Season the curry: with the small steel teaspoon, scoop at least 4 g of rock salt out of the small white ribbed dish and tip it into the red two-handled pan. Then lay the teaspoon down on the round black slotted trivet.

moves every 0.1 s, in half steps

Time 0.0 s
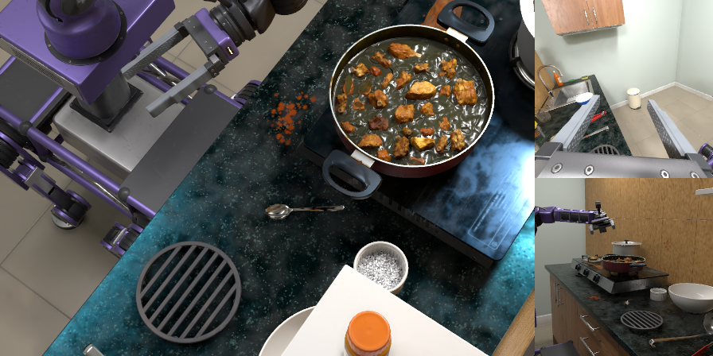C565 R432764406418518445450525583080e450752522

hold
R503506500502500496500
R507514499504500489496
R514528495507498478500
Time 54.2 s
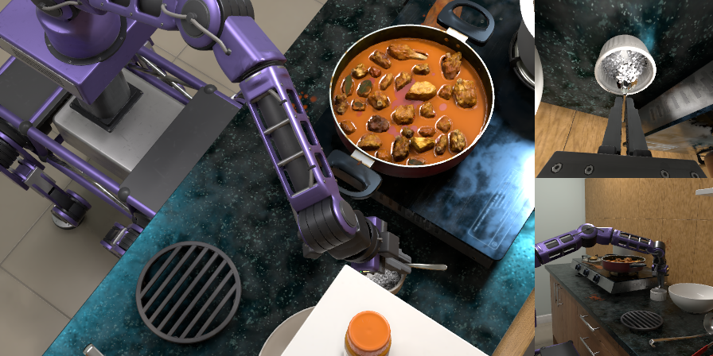C565 R528844367549587503509491599005e458773443

hold
hold
hold
hold
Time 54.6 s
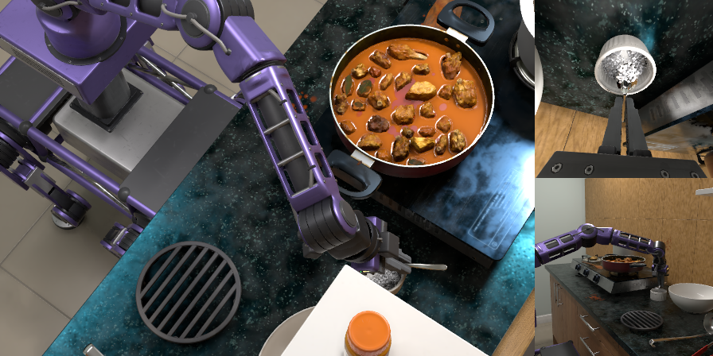C565 R528844367549587503509491599005e458773443

hold
hold
hold
hold
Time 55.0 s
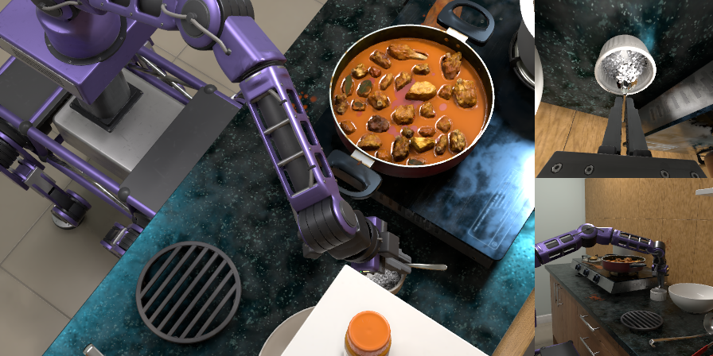C565 R528844367549587503509491599005e458773443

hold
hold
hold
hold
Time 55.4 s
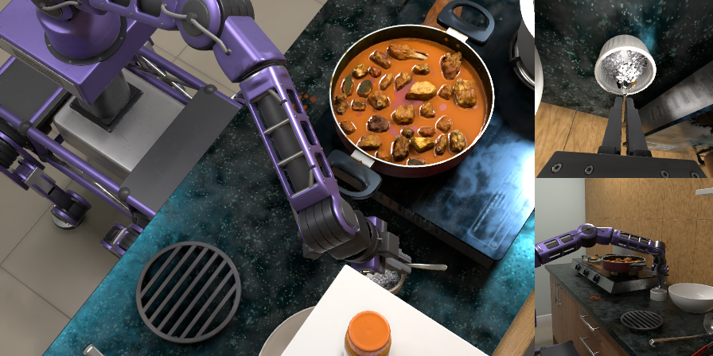C565 R528844367549587503509491599005e458773443

hold
hold
hold
hold
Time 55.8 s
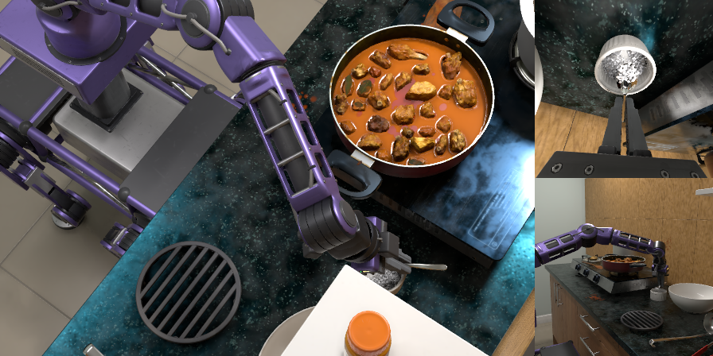C565 R528844367549587503509491599005e458773443

hold
hold
hold
hold
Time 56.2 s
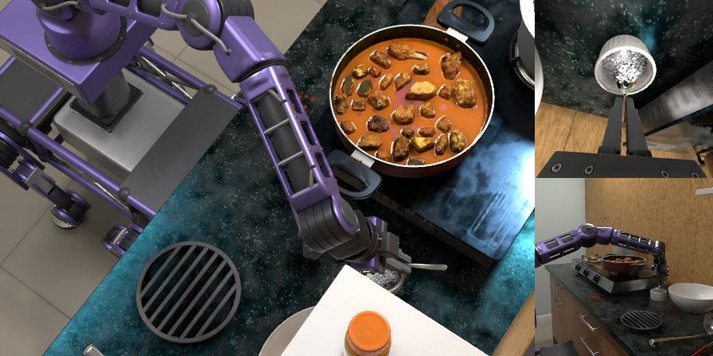C565 R528844367549587503509491599005e458773443

hold
hold
hold
hold
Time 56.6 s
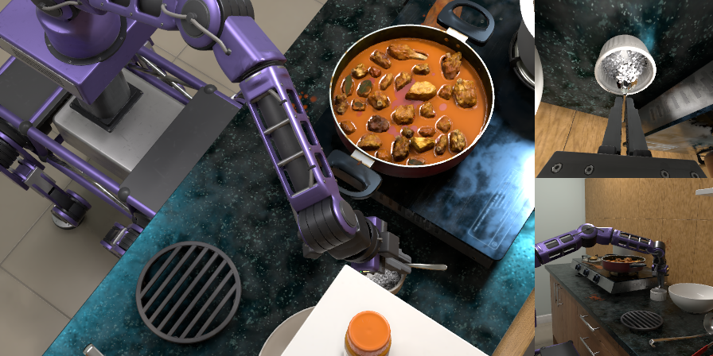C565 R528844367549587503509491599005e458773443

hold
hold
hold
hold
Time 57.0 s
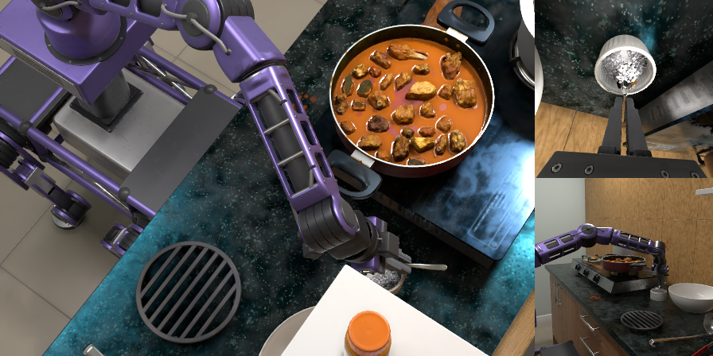C565 R528844367549587503509491599005e458773443

hold
hold
hold
hold
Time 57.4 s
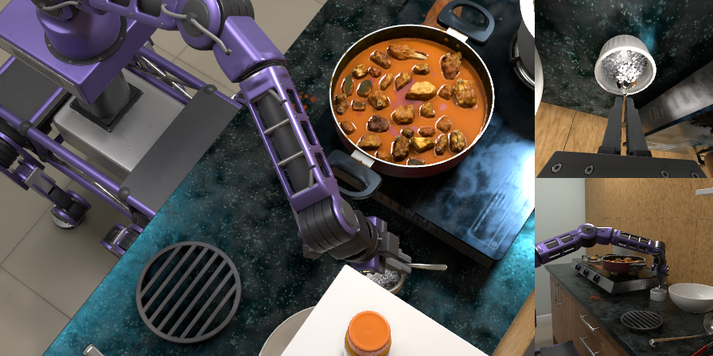C565 R528844367549587503509491599005e458773443

hold
hold
hold
hold
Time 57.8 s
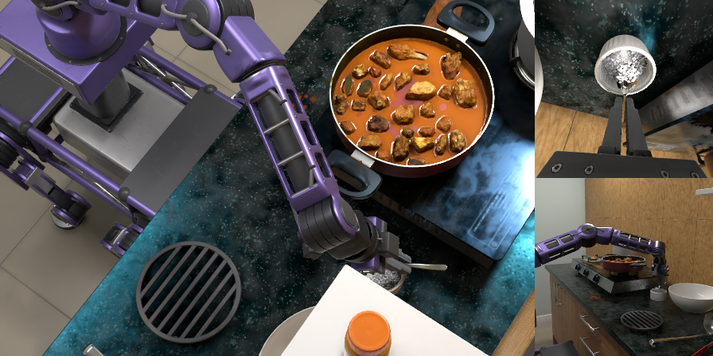C565 R528844367549587503509491599005e458773443

hold
hold
R498482494500502500500
R497460487500504500500
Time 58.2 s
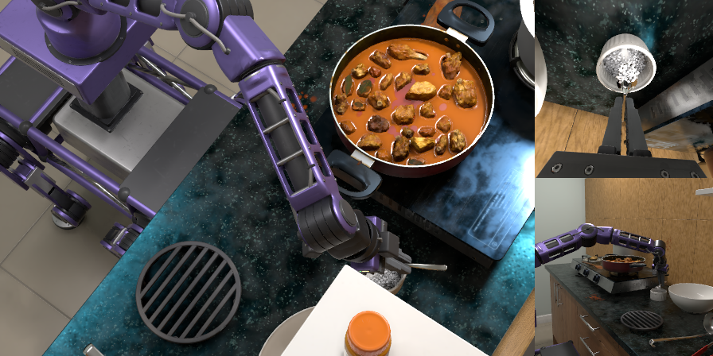C565 R528841366549587502510491599005e457773442

R493434480500506500500
R493416480502510499500e486478493
R495400494502514499500e491468511
R503398513500516500500
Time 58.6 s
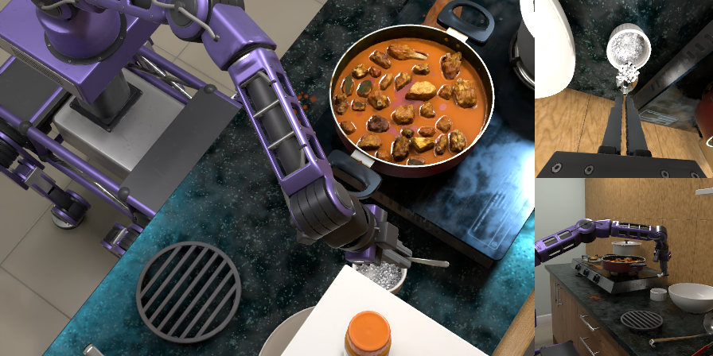C565 R526825363550587499517491598005e455768442

R509396529500518500500
R513402539502522499500
R517416559502524499500
R523432578500524500500e510452590
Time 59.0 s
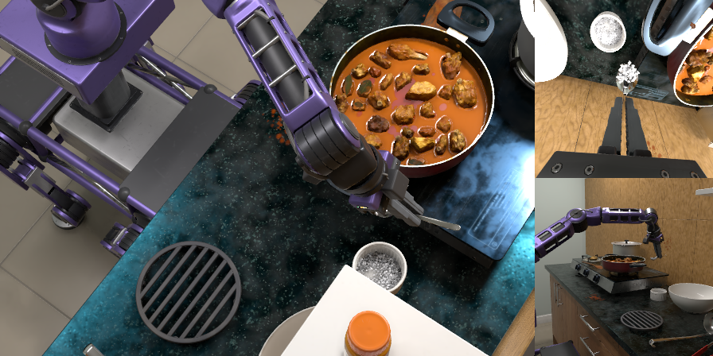C565 R529804372550586492533490594005e454756454

R527456591501524502500e512462601
R527480598501522502500e509468604
R530494604502522499500e504476605
R531502606502522499500e500484603
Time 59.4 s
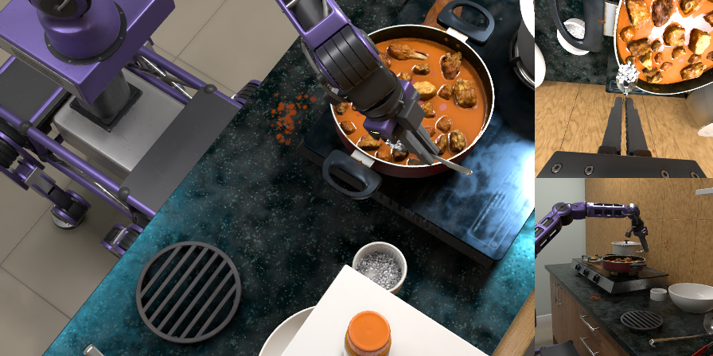C565 R535798393548586484549489587005e456748477

R530506604500520500500e501492598
R529504603502520499500e497496590
R525504592511518491500e488492571
R521504575518514479500
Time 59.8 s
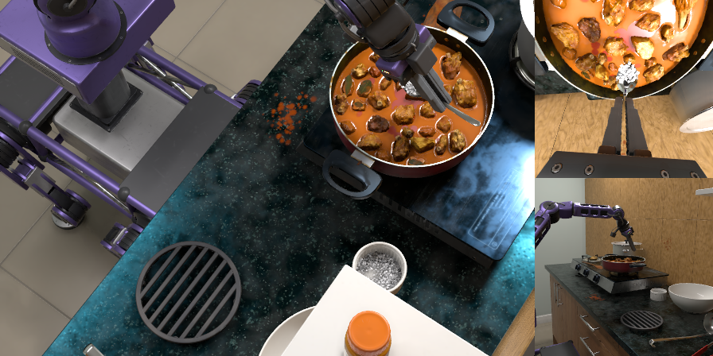C565 R542799417550584480562481577005e454747496

R511500540528506465500
R505496514536500456500
R499492498537498451500e460456448
R499490498537496451500e468470445
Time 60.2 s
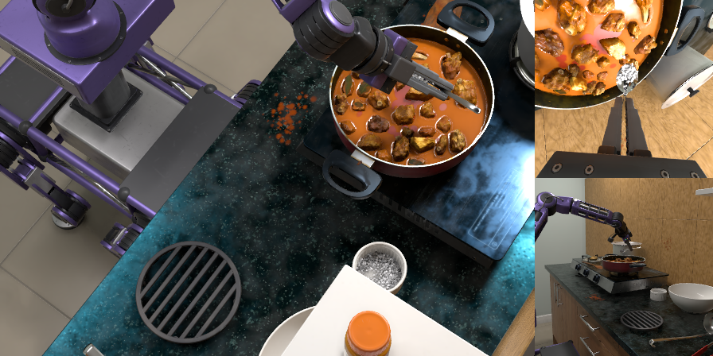C565 R544798421575566499550444566005e446737493

R497488497537496451500e480482443
R496486495537498449500e492494446
R496486498537498449500e503506449
R495486494536498450500e512516450
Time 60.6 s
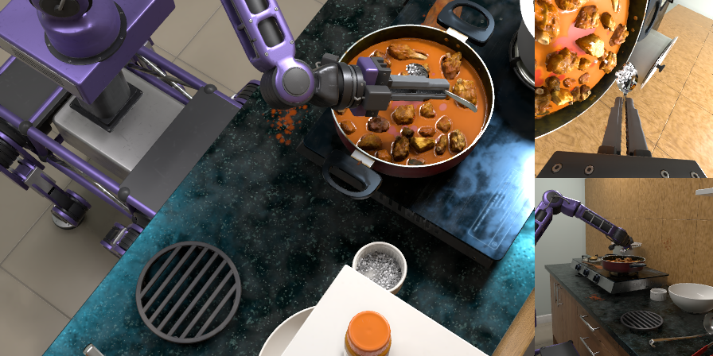C565 R543795421594531514521414546005e443735481

R493486492533498455500e517522453
R493490495528498462500e520524462
R493492495522500470500
R496494495514500480500
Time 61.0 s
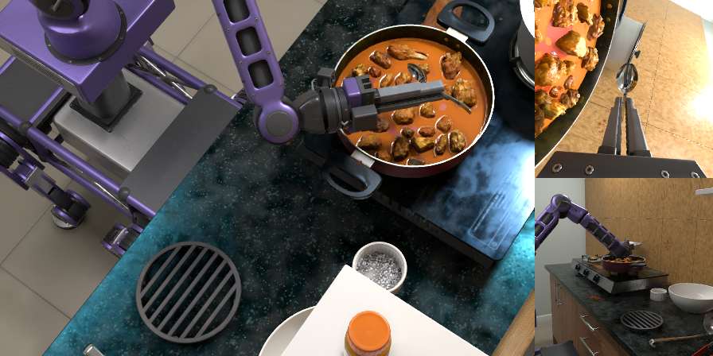C565 R541793419598502518497404529005e447740473

R499496498508500491500
hold
hold
hold
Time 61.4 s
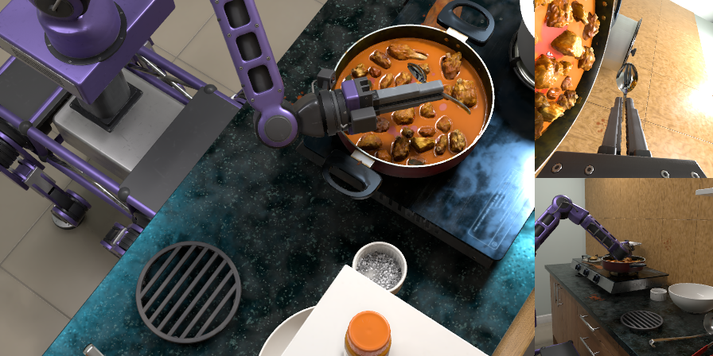C565 R541793419598499518494404527005e447741471

hold
hold
hold
R499500498
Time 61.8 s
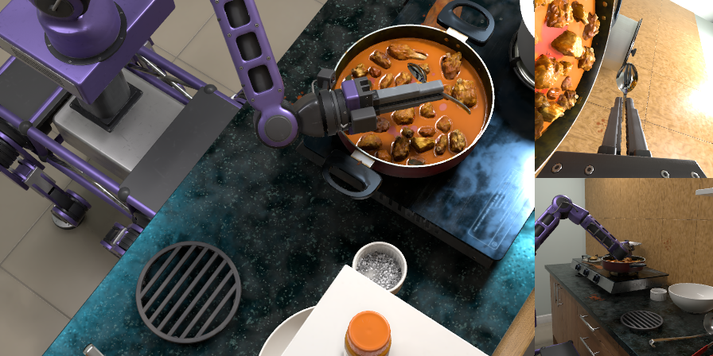C565 R541793419598500518495404527005e448741471

R488502492497498503500
R473504484494498508500
R452504473491500514500
R433502463487500519500
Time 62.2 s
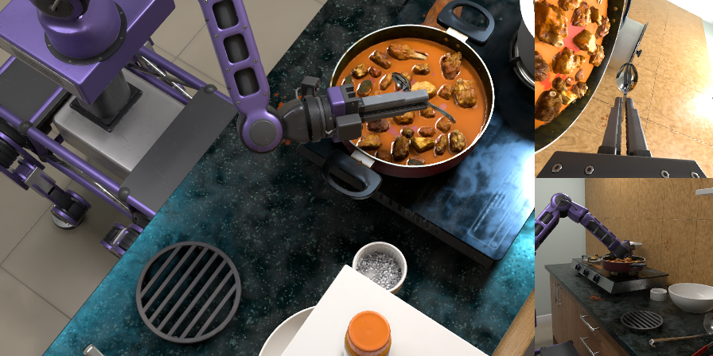C565 R533794415598508518502405532005e445739471

R414500450484500524500e469474495
R402502442483500529500e469474495
R394504439481500530500e468476491
R391504436481500530500e470480489
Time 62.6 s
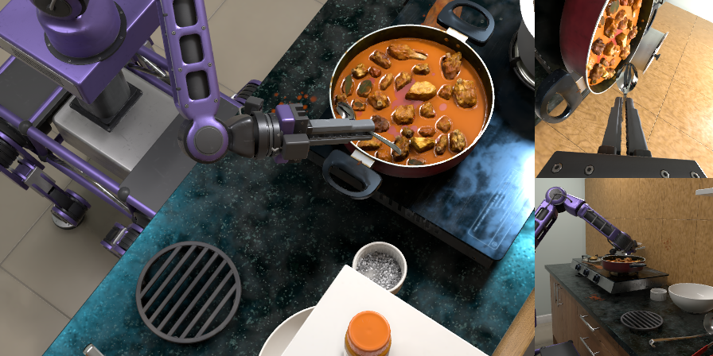C565 R511794402594531515521413545005e438733469

R391504436481500530500e474486488
R391504436479500531500e478490487
R391508436479500531500e485494486
R391514436478500533500e492500485
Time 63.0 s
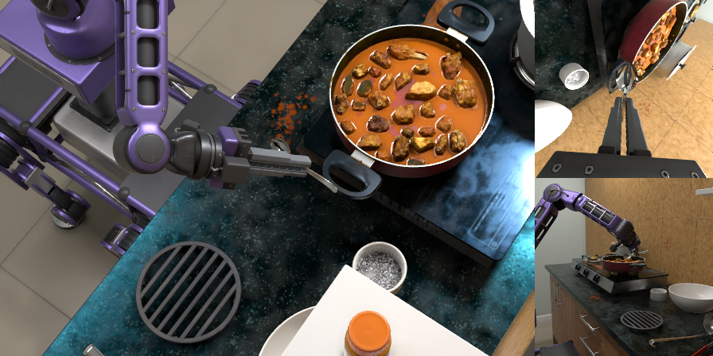C565 R489795390586551509538426555005e433731466

R392528438476502534500e501506483
R395544438476502537500e508512482
R399560439473502539500e518518481
R406574444472500541500e528524486
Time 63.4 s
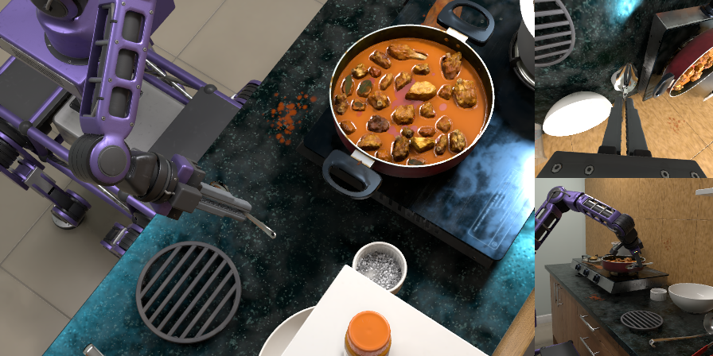C565 R463807375566575495558454568005e435733462

R414588450473502542500e538532488
R422598454473502542500e545538490
R430602460473502539500e547544493
R439600463475502538500e547548493
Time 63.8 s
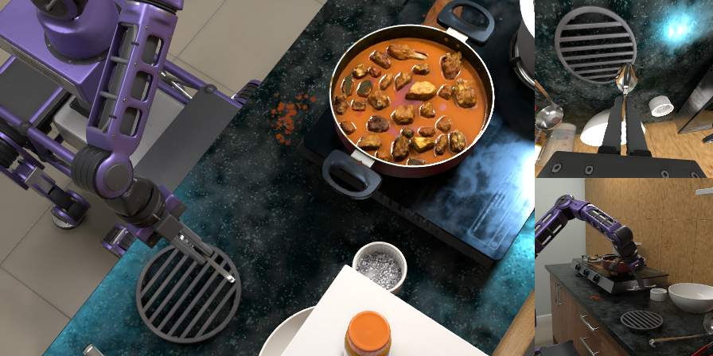C565 R446828365541589479567487573005e443741459

R451594471479502531500e543548492
R465586478484502522500e535544488
R479578489491500514500e525538483
R490568495e518532481
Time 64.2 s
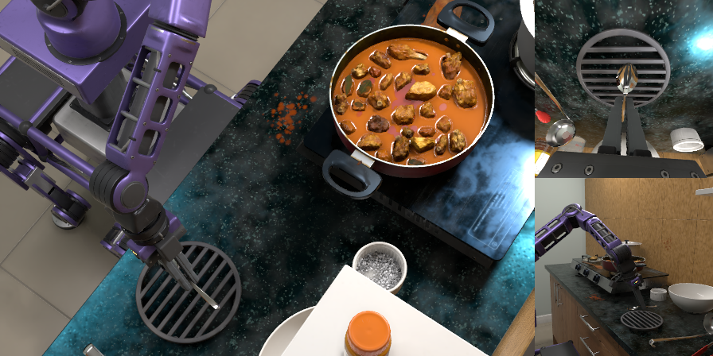C565 R440844361528591470568503573005e451751456

R496554498e512524484
R500540500
R501522502
hold
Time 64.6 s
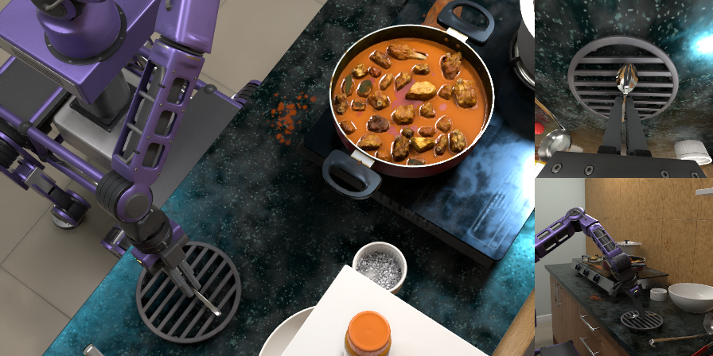C565 R439853361527591470568504573005e453755453

hold
hold
hold
hold
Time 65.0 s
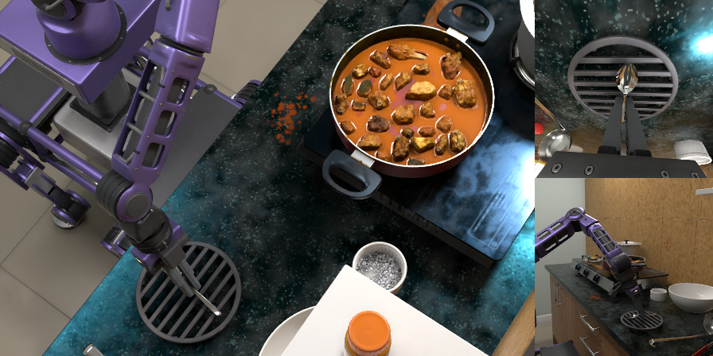C565 R439853361527591470568504573005e453755453

hold
hold
hold
hold
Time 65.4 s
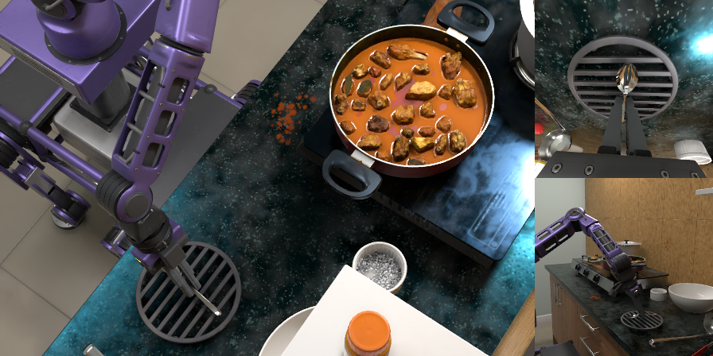C565 R439853361527591470568504573005e453755453

hold
hold
hold
R500504500
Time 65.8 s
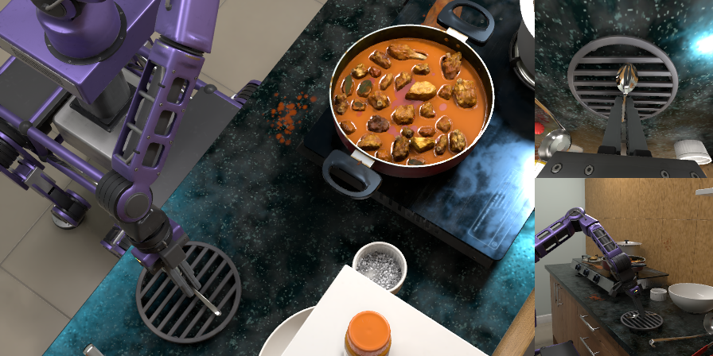C565 R439853361527591470568504573005e453755453

R500508500
R500510500
R500508500
R500500500
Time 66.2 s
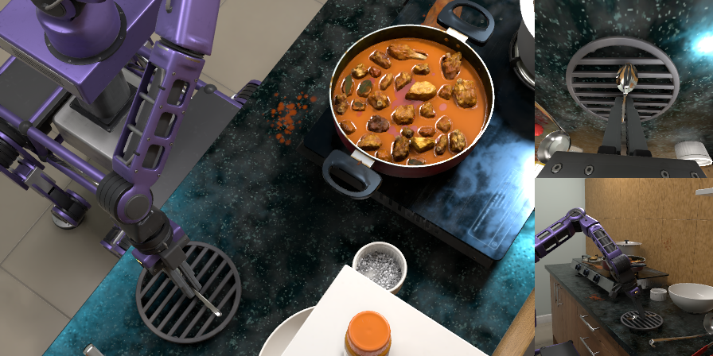C565 R439854361527591470568504573005e453755452

hold
hold
hold
hold
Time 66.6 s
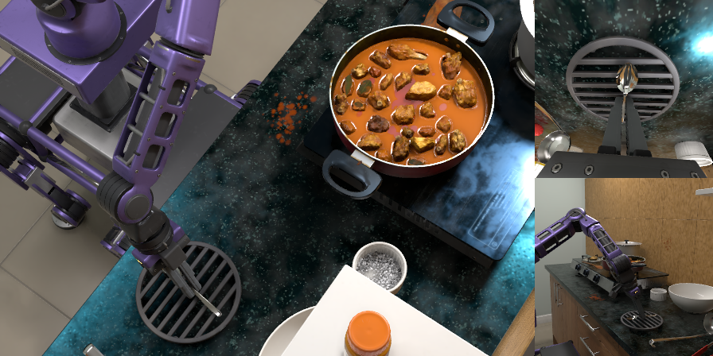C565 R439854361527591470568504573005e453755452

hold
hold
hold
R500500500500500500520
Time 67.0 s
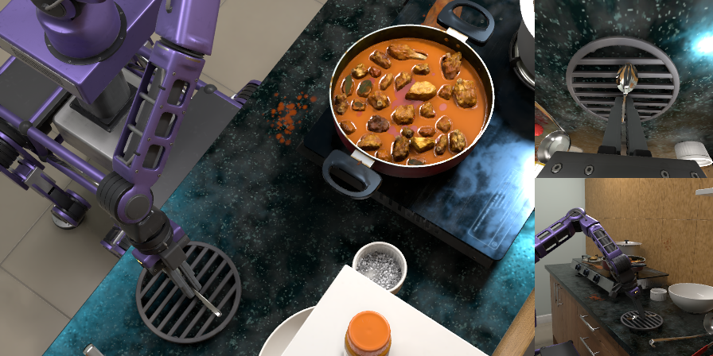C565 R439854361527591470568504573006e453755452

R500498500
hold
hold
R498492501
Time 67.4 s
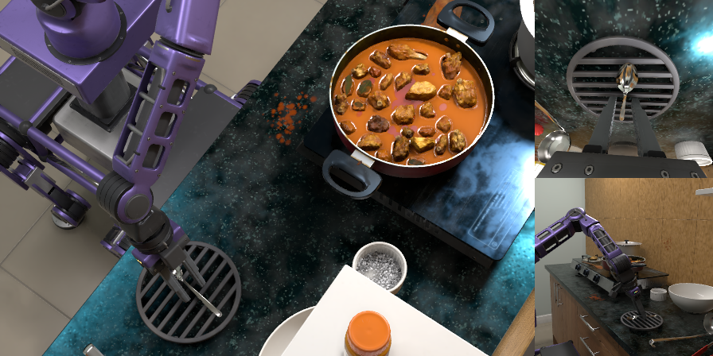C565 R439854361527591470568504573025e453755453

R495480504
R492462509500500500512
R488446513
R483432517500500500523e485464534
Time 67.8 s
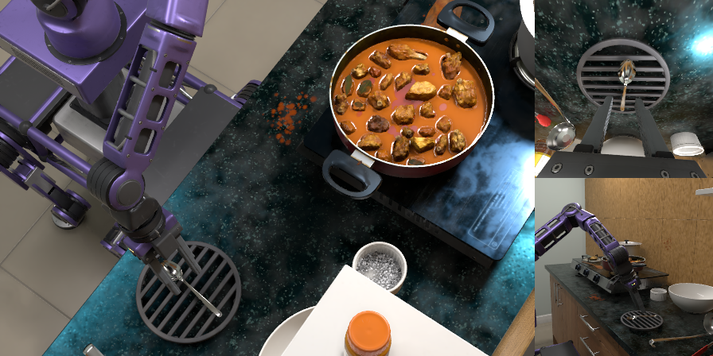C565 R438846363527591470568504573037e450750456

R482420521e483462541
R480418523500500500512e480460541
R482426521
R485442516500500500512
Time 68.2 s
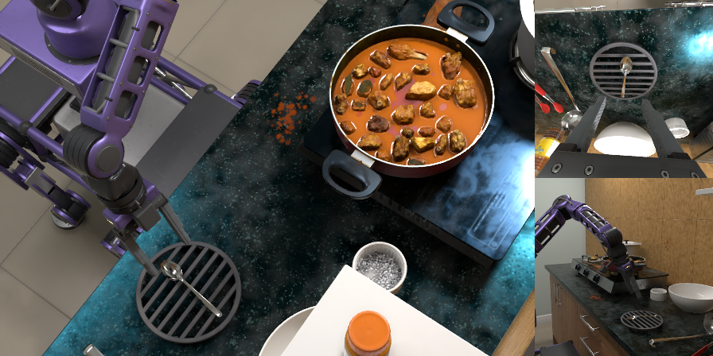C565 R433827368527591469568504573067e446741465

R489458512
R494476505
R498492501
R500498500
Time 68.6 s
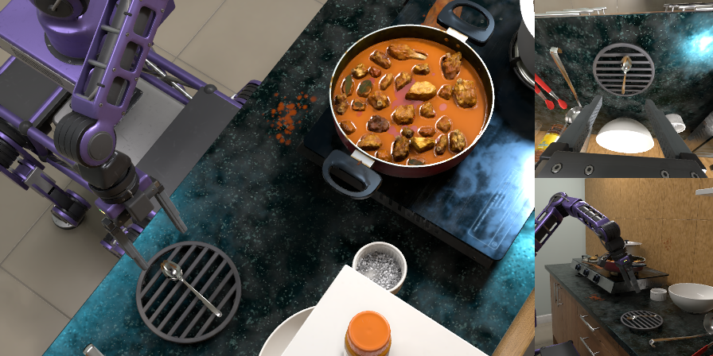C565 R432823369527591469568504573072e444738468

hold
hold
hold
hold
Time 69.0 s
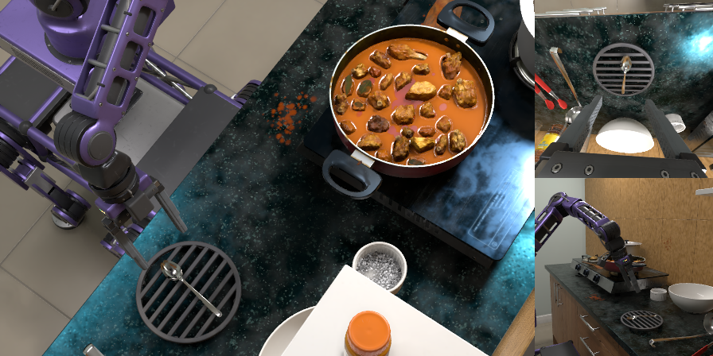C565 R432822369527591469568504573072e444738468

hold
hold
hold
hold
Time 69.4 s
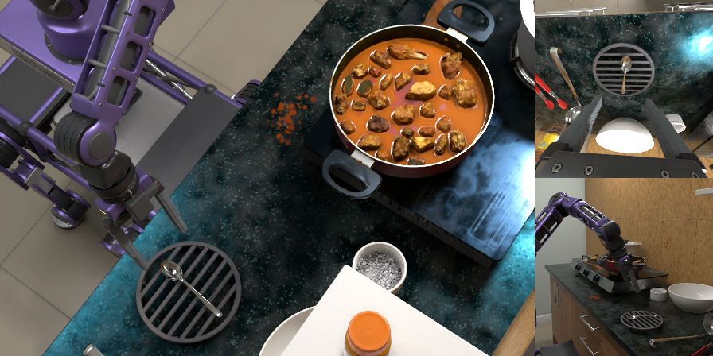C565 R432823369527591469568504573072e444738468

hold
hold
hold
hold
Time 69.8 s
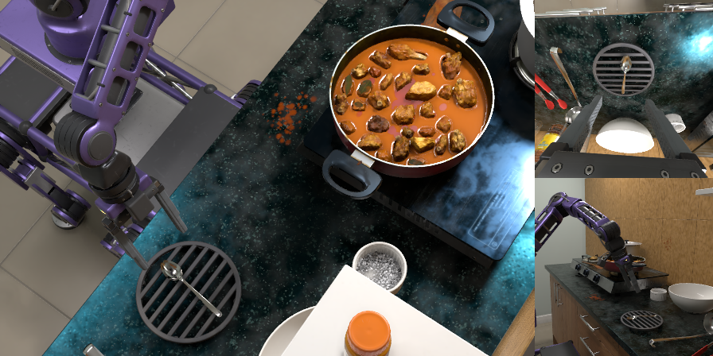C565 R432823369527591469568504573072e444738468

hold
hold
hold
hold
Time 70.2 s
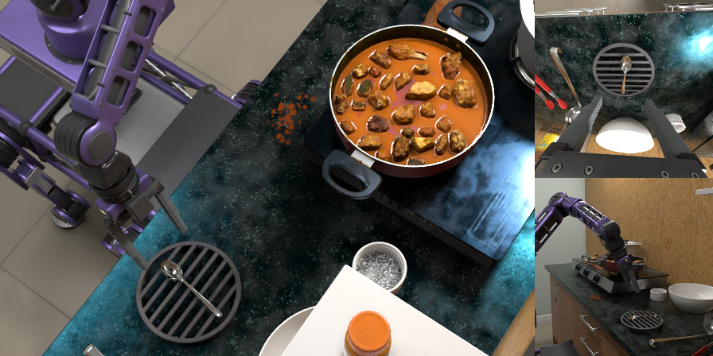C565 R432823369527591469568504573072e444738468

hold
hold
hold
hold
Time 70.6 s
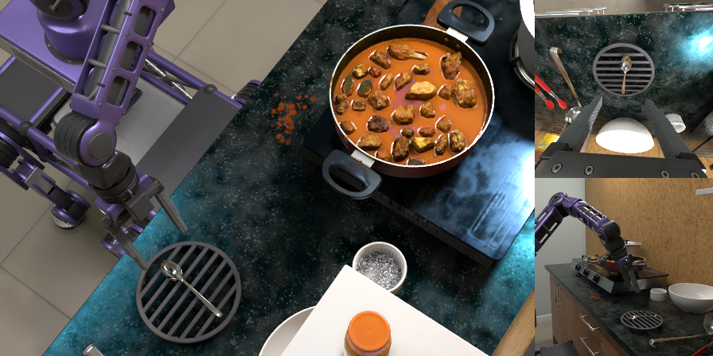C565 R432823369527591469568504573072e444738468

hold
hold
hold
hold
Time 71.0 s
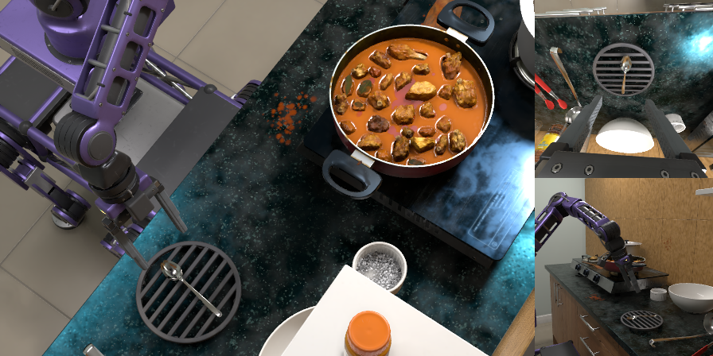C565 R432823369527591469568504573072e444738468

hold
hold
hold
